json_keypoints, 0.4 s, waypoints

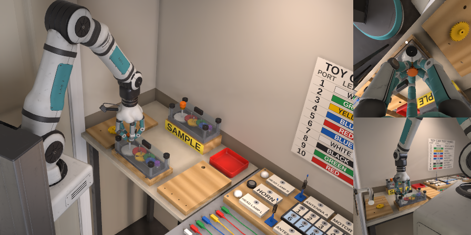R 486 -38 901, -1 0 -100, 89 -46 0, 17, tips 0 -16 146, 16 -4 146, 10 14 146, -11 13 146, -15 -5 146. Base. Camera -640 -737 1928, 75 34 -58, 45 -89 7
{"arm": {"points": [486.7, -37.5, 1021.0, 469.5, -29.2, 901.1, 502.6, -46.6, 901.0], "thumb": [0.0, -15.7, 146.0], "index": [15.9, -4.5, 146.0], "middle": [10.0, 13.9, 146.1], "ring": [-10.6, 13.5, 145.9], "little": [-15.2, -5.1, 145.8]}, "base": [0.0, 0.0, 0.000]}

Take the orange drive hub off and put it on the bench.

{"arm": {"points": [486.7, -35.8, 1027.4, 476.3, -30.7, 907.4, 496.4, -41.3, 907.4], "thumb": [0.0, 4.0, 133.1], "index": [-12.0, 1.6, 126.0], "middle": [-6.6, -9.4, 125.8], "ring": [8.3, -7.7, 125.9], "little": [11.6, 3.7, 126.0]}, "base": [0.0, 0.1, 0.000]}
